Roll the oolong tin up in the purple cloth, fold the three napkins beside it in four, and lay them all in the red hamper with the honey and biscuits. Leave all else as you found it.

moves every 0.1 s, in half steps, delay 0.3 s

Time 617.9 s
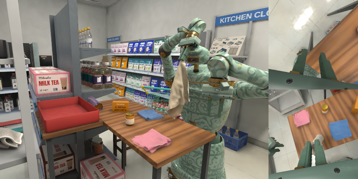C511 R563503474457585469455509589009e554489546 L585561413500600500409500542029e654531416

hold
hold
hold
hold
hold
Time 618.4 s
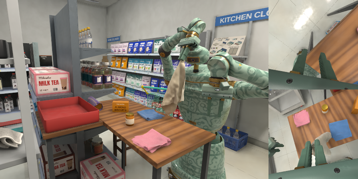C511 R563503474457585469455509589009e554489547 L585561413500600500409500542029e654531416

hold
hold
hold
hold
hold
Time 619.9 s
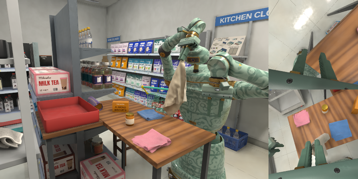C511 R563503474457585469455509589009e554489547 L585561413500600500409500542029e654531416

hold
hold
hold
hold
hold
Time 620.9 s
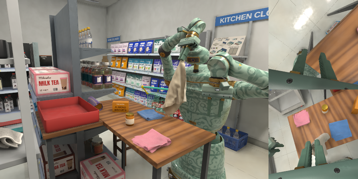C511 R563503474457585469455509589009e554489547 L585561413500600500409500542029e654531416

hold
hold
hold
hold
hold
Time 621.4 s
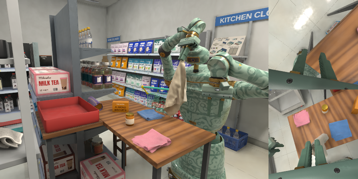C511 R563503474457585469455509589009e554489547 L585561413500600500409500542029e654531416

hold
R537504500500502496500
R573508499502506493500
R585512496503506492500
R575518498503504490500
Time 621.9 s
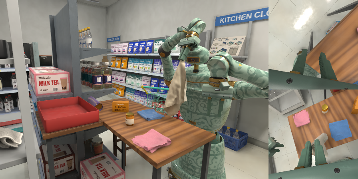C511 R564503474457585469455510589009e554489547 L585561413500600500409500542029e654531416

R560524500503504490500
R551526499503504490500
R542530498504504490500
R534538499505502491500
R528546500505500491500
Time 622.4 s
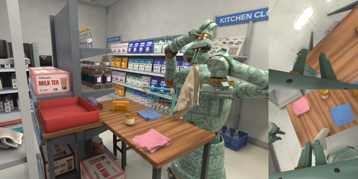C511 R584509473463589474461511592008e565490540 L585561413500600500409500542029e654531416

R526550500505502491500
R520554501505502491500
R515554500503500492500
R509554501503500492500
R504556500504500494500e477526485
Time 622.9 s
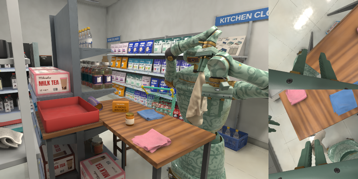C511 R592522473470593479464509593008e563496534 L585561413500600500409500542029e654531416

R502556499504500494500e478522489
R503554501504500494500e478528487
R501546502504500494500e479532485
R499538498504500494500
R491526495500500496500
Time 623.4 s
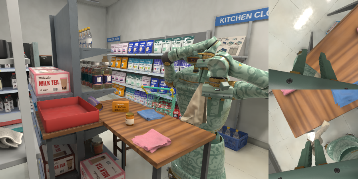C511 R593535472475595482465508593008e558502531 L585561413500600500409500542029e654531416

R480516493499498496500
R465510488498498494500
R457510483498500494500
R451510481499500496500
R450508481499500496500
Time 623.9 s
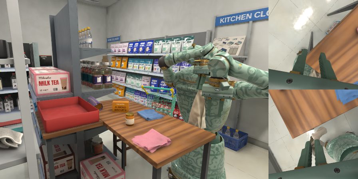C511 R590543471479596483464509593008e552509529 L585561413500600500409500542029e654531416

R452508482499500496500
R455510484497500497500
R457512483
R455510484497498499500
R455510484
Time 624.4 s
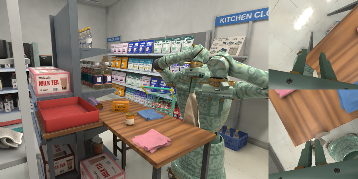C511 R575547465484597481465512593008e543514531 L585561413500600500409500542029e654531416

R454512482497500497500
R454512482
R452514482499500498500
R455512484499500498500
R455514484497500497500
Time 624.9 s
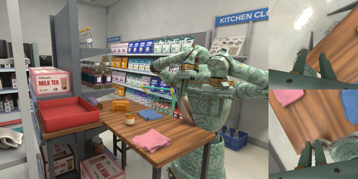C511 R564550460486597480465514592008e538517532 L585561413500600500409500542029e654531416

R455514485
R455514484496498500500
R457516483496498500500
R457516485496500500500e487524501
R457516485496500500500
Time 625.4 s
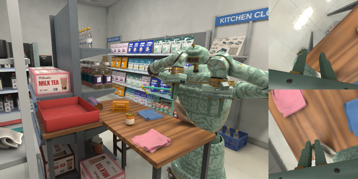C511 R551554456488597478465516592008e534521533 L585561413500600500409500542029e654531416

R455518484496500500500
R455518484496500500500
R457518485496500500500
R457518485496500500500
R460518486496500500500
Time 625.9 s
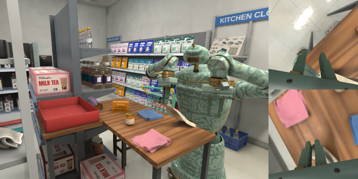C511 R539559451489596475464520591008e532527533 L585561413500600500409500542029e654530416

R476510493
hold
hold
hold
hold
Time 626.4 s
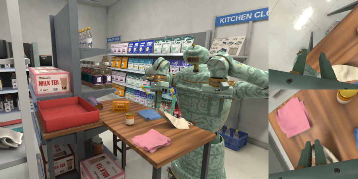C511 R529564448490596472464523591008e530531533 L585561413500600500409500542029e654530416

hold
hold
hold
hold
hold
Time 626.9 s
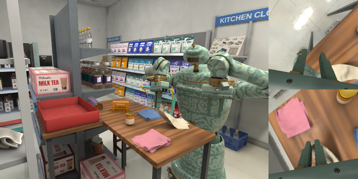C511 R530564448490595472464523591008e530531533 L585561413500600500409500542029e654530416

hold
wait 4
L498500516500486500500
L494500528500472500500
L492502535500468500500
L491504536500468500500
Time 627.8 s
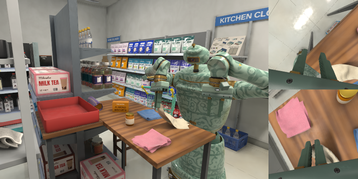C511 R530564448490595472464523591008e530531533 L585561414500600500408500538029e654530416

R500500500 L489506537500466500500
L489508537500466500500
L491510536500468500500
L491512536500468500500
L490512539503468501500
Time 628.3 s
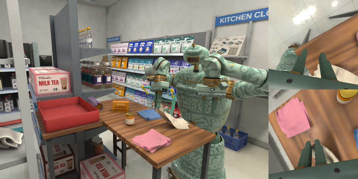C511 R529564448490595472464523591008e530531533 L582562422500600500401500511029e652528416

L488512539503466501503
L488514539500466500500
L488514539500468500500
L488516539500468500500
L486516540500468500500
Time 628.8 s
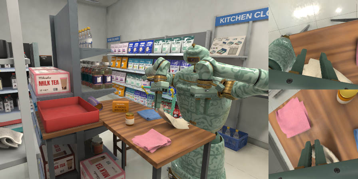C511 R530564448490595472464523591008e530531533 L579566433500600500403500477032e648525417

L486518540500468500500
L486520540501468502500
L485526543501470502500
L483530543500470500500
R501498502 L484532545500470500500
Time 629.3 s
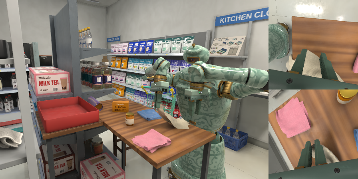C511 R529564448490595472464523591008e530531533 L575571444500600500414500449032e643523418

L485530543500472500500
L491520527501482502500
hold
hold
hold
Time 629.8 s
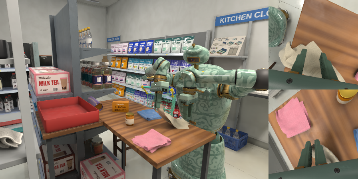C511 R529564448490595472464523591008e530531533 L571579454500600499429500430032e636522420

L497520503500498500497
L494542507500494500496
L496548506500494500500
L498540505500494500500
L499530503
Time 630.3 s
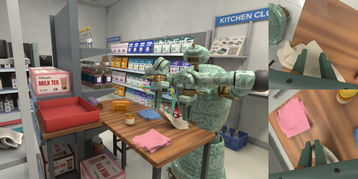C511 R530564448490595472464523591008e530531533 L570583455500600500431500428028e635523419

L501524502500498500500
L500520500
L500514500
hold
hold
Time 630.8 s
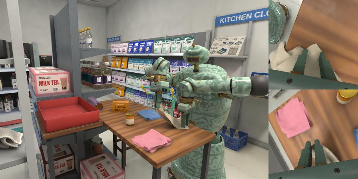C511 R529564448490595472464523591008e530531533 L569593455500600500433500425028e632529418

hold
L502506499500500500495
hold
L500504500
hold
L500504500498500501497
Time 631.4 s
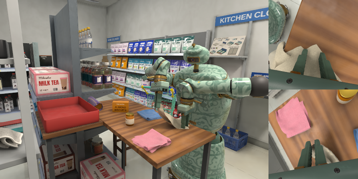C511 R530564448490595472464523591008e530531533 L569593455500600500433500425023e632529418

hold
hold
hold
L500504500498500501495
hold
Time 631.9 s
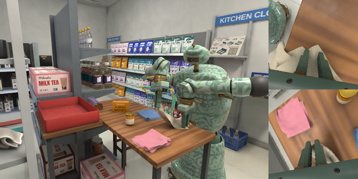C511 R530564448490595472464523591008e530531533 L569593456500600500433500426021e632529418

hold
hold
L501506497500500500495
hold
hold
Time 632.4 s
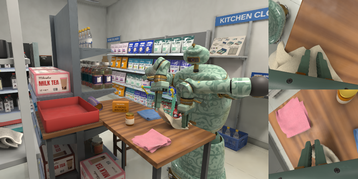C511 R530564448490595472464523591008e530531533 L569593456500600500433500426016e632529418

hold
L500504500498500501497
hold
hold
hold
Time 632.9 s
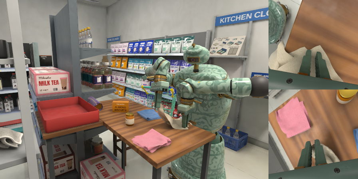C511 R530564448490595472464523591008e530531533 L569593456500600500433500426007e632529418

L501506497500500500497
hold
L502504499498500501507
hold
hold
hold
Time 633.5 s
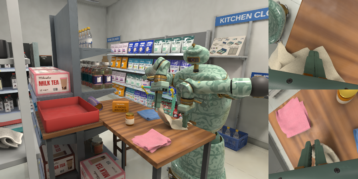C511 R530564448490595472464523591008e530531533 L569593455500600501433500426001e632529418

L502506499499500498495
hold
hold
L500506500500500500500
hold
hold
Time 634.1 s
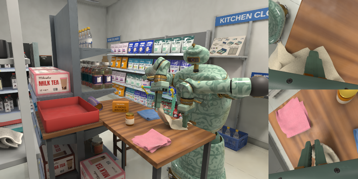C511 R530564448490595472464523591008e530531533 L569593455500600500433500426000e632529418

hold
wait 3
L500492500500506500500
L499480498500512500510
L496482495500520500507
L496490495500526500500
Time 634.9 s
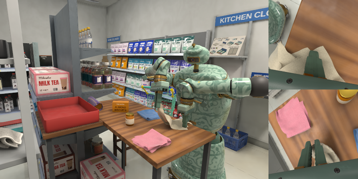C511 R530564448490595472464523591008e530531533 L569593455500600500433500426000e632529418

L493498494500528500506
L493500492498530501511
L493500492498530501500
L493498492500530500505
L492498490500530500500
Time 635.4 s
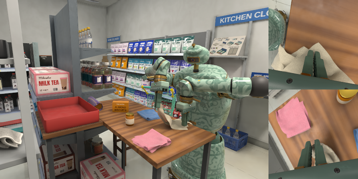C511 R529564448490595472464523591008e530531533 L568590454500600500419500442015e631530418

L492498490500528500505
L494500491500528500500
L495500493500528500505
L496498495500528500500
L497500497498528501500
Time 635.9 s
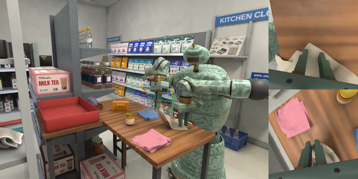C511 R529564448490595472464523591008e530531533 L566590451500600500407500464025e631532418

L500506500498518501500
L501510502
L501514502
L503516501
L502510499
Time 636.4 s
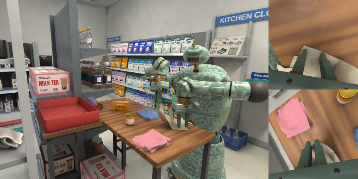C511 R529564448490595472464523591008e530531533 L565591450500600500401500487030e630535417

hold
hold
L502504499500500500495
hold
hold
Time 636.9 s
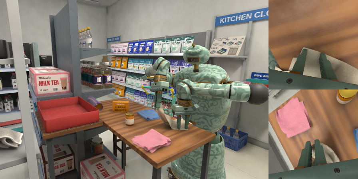C511 R530564448490595472464523591008e530531533 L565593450500600500401500487030e630537417

hold
L500504500500500500496
hold
hold
L502504499500498500495
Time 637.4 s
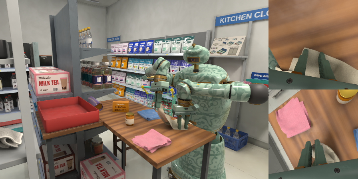C511 R530564448490595472464523591008e530531533 L565593450500600500401500488021e630537417

hold
hold
L500504500500500500495
hold
hold
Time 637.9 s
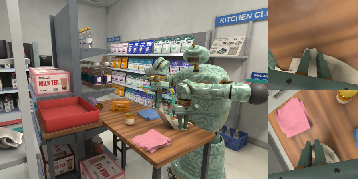C511 R530564448490595472464523591008e530531533 L565593450500600500401500487017e630537417

L501504502500500500497
L501504502500500500497
L502504499500500500497
hold
hold
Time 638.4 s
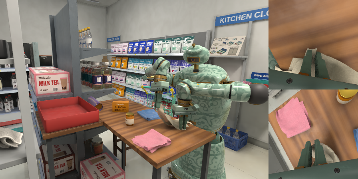C511 R530564448490595472464523591008e530531533 L565593450499600500401499488009e630537417

L501504502499500498504
L501504502499500498495
hold
hold
hold
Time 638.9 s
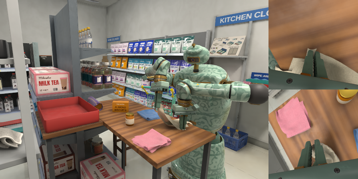C511 R530564448490595472464523591008e530531533 L565593450500600500401500488002e630537417

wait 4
R501498502 L505486496498504501500
R503496503 L509468490499508503500
R505492507502502499500 L513456489499510503500
R507492508 L514458492499510503500
R507494508501502502500 L514460492497510503500
R508494510501502502500 L513462490496512501500
